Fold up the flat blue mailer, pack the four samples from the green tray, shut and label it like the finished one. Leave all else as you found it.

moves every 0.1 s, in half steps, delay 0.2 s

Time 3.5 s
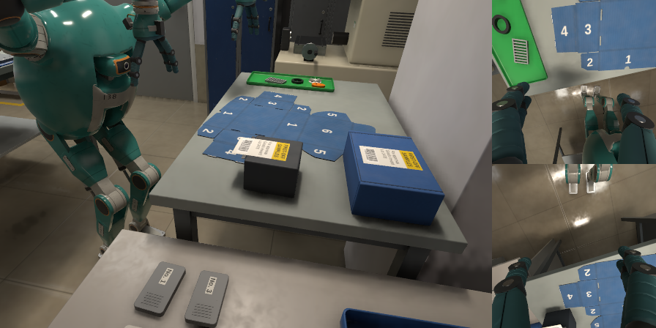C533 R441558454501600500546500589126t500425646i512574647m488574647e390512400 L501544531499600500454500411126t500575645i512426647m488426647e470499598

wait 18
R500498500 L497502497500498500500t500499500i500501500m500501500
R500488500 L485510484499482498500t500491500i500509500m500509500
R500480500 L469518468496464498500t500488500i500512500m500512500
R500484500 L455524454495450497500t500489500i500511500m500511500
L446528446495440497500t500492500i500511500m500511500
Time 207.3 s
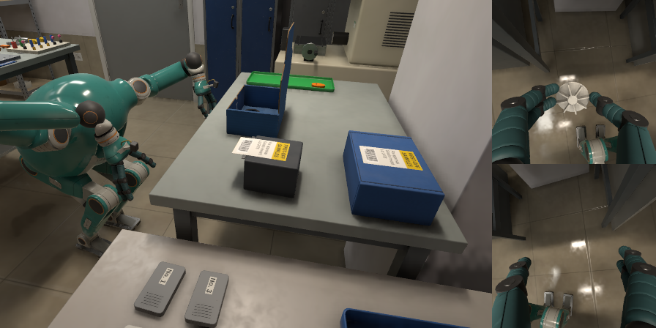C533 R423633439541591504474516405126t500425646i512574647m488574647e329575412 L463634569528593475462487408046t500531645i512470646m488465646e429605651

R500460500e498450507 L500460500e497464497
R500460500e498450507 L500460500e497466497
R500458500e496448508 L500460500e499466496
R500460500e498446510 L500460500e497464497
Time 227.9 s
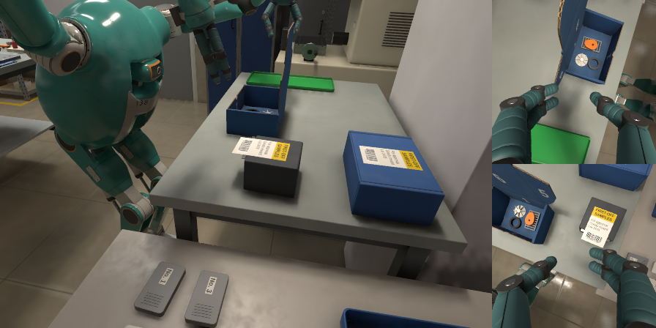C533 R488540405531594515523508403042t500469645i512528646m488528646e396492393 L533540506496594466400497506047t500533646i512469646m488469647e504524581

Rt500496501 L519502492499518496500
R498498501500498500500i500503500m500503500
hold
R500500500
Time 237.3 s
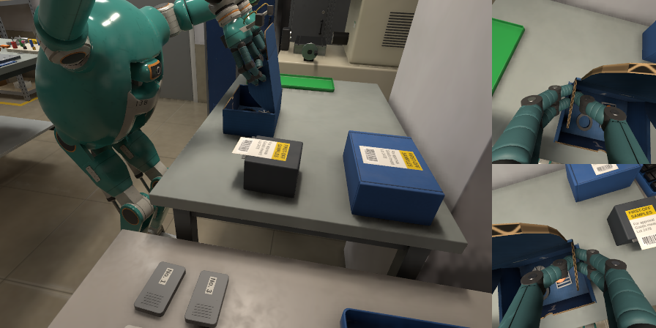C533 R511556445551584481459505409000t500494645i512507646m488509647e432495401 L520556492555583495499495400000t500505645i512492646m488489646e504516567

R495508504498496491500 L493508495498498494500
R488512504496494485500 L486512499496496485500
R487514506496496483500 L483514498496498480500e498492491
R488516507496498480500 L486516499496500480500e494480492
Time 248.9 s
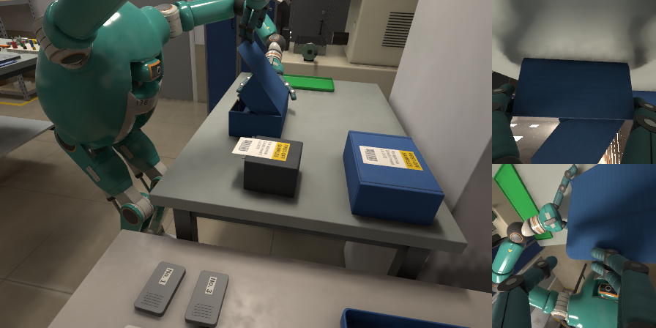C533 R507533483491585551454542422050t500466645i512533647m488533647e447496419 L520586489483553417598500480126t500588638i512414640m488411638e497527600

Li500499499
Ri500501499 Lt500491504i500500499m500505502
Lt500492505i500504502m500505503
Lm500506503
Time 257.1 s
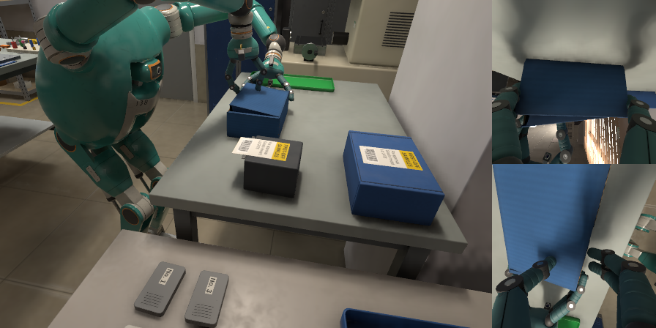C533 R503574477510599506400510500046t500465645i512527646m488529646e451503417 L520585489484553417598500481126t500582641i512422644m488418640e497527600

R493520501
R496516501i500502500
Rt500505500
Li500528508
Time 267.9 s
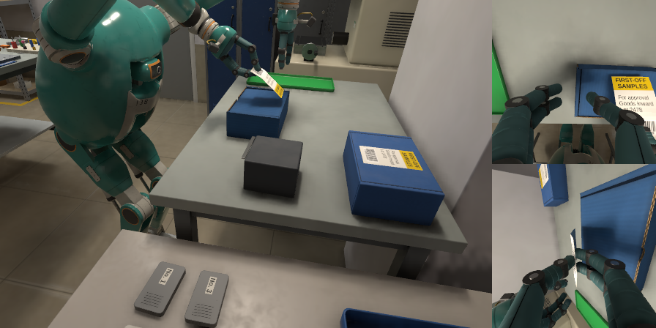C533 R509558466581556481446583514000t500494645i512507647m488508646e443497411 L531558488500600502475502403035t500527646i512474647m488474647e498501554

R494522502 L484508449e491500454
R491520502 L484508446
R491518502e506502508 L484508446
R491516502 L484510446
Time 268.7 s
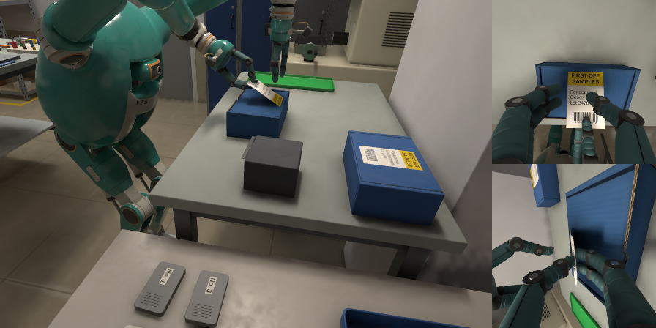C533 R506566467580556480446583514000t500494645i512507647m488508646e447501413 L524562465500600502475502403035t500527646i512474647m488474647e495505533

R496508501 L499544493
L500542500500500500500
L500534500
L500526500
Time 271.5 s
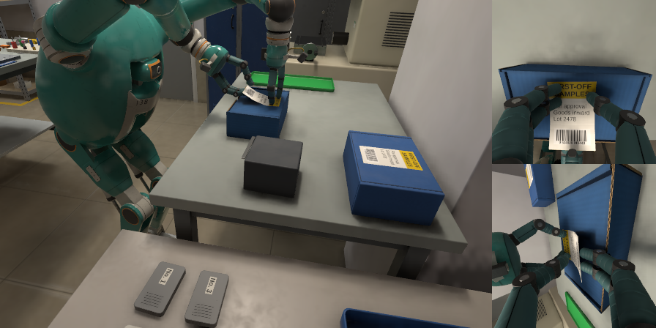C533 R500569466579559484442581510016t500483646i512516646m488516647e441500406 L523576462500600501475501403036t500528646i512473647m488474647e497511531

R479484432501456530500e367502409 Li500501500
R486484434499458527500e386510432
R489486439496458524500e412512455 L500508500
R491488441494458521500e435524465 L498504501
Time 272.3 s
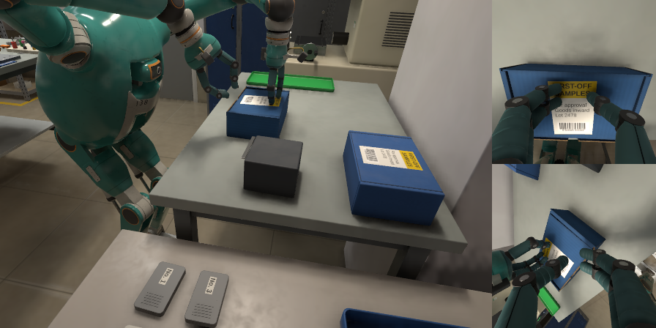C533 R491562439551584521426555462016t500483646i512516646m488516647e403506380 L522575462500600501475501403037t500529646i512474647m488474647e497510532

R500492430467442504500 L463498509t500498500
R500496430467442504500 L473512509t500499500
R500496433468446505500 L488516504
R501496440470452504500 L496516501
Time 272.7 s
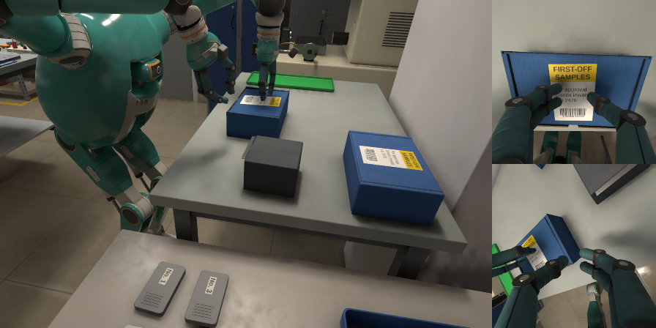C533 R490561424538590520447538424016t500483646i512516646m488516647e402509378 L515574464500600502474502403036t500528646i512474647m488474647e497506535

R501496453476460502500 L499512498
R500498464481470502500
R499500480488484502500 L496496501
R502500493 L487486503
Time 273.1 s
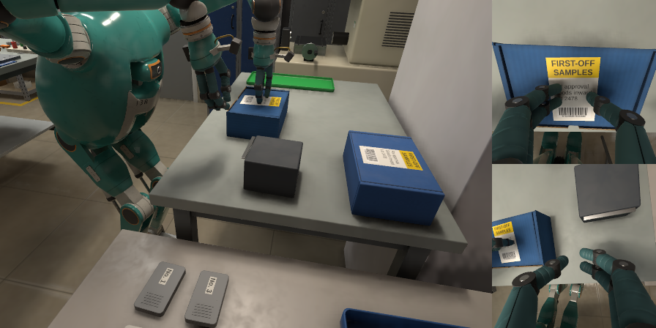C533 R490560412530595512476520405016t500483646i512516646m488516647e403510378 L514576464501600501475502403036t500527645i512474647m488474647e497507536

L472482507e492476512
R500500503500500500500 L460488511
R498500501 L465500510
L474510506
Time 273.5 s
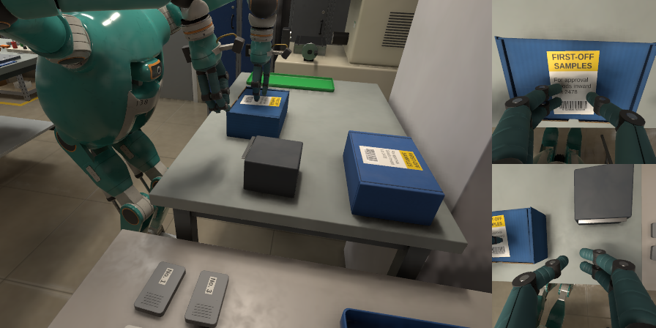C533 R490560410529595511480517403016t500483646i512516646m488516647e403510378 L509574465500600502474502403036t500527645i512474647m488474647e496503538

L487516503
L496516501
L500512500
L500502500
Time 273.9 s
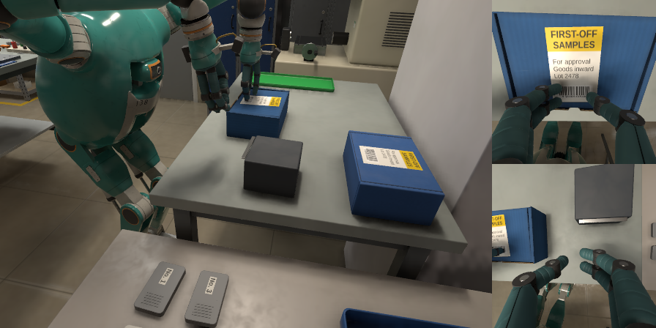C533 R490560410529595511480517403016t500483646i512516646m488516647e403510378 L505576467500600502475502403036t500527645i512474647m488474647e496503539

L503472503
L503438510499500498500
L509432546493500495500
L516448587488502492500e498462609
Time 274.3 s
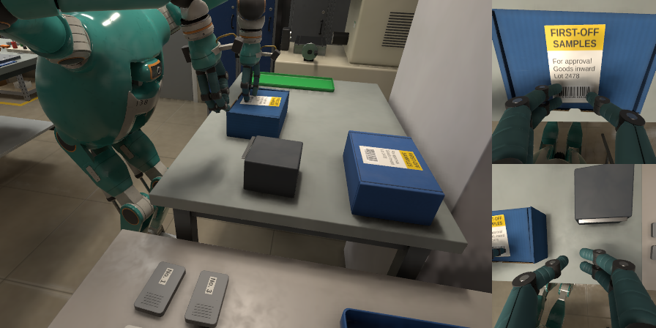C533 R490560410529595511480517403016t500483646i512516646m488516647e403510378 L505572467500600502475502403036t500527645i512474647m488474647e495501541

Re500492503 L522468613487502490500e497472636
L526486621486502489500e493492647
L525494624486502489500e484508649
L525496624486502489500e473520648
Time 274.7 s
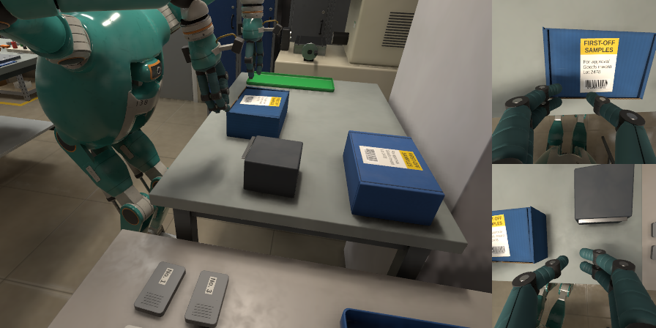C533 R490560410529595511480517403016t500483646i512516646m488516647e403509378 L509562486507599493474495404036t500527645i512474647m488474647e495495569

L525494616487500487500e464528637
L523496608488500489500e457534622
L518498589491500492500e460534597
L513496564493500495500
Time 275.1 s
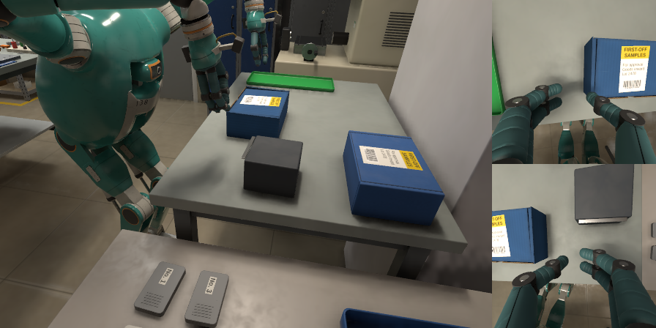C533 R490560410529595511480517403016t500483646i512516646m488516647e403509378 L515561513517597481472486405036t500527645i512474647m488474647e487501600

L508498532497500497500
L503502510
hold
hold
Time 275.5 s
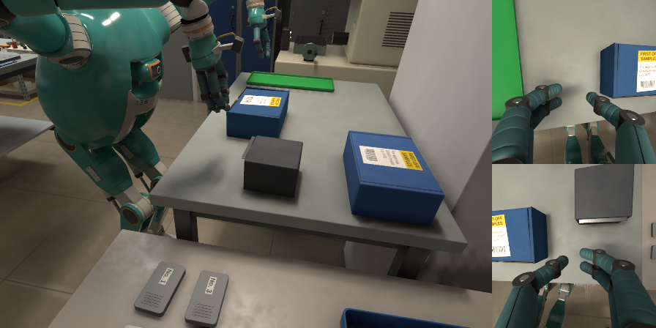C533 R490560410529595511480517403016t500483646i512516646m488516647e403509378 L517561524520595476471483406036t500527645i512474647m488474647e482505609

hold
hold
hold
hold
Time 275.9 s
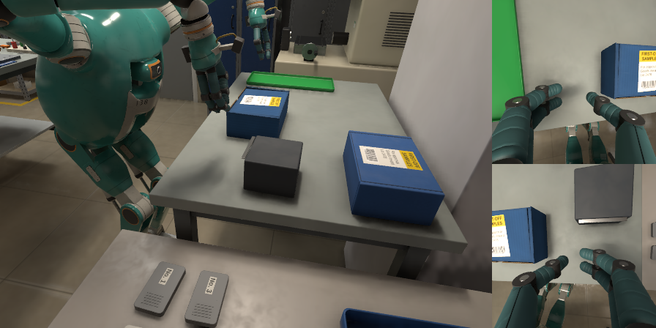C533 R490560410529595511480517403016t500483646i512516646m488516647e403509378 L517561524520595477471483406036t500527645i512474647m488474647e482505609

hold
hold
hold
hold
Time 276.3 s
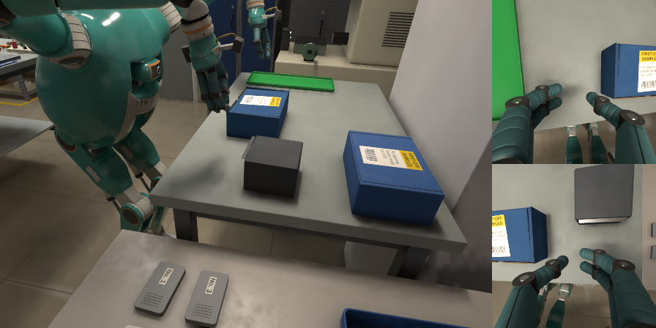C533 R490560410529595511480517403016t500483646i512516646m488516647e403509378 L517561524520595477471483406036t500527645i512474647m488474647e482505609

done
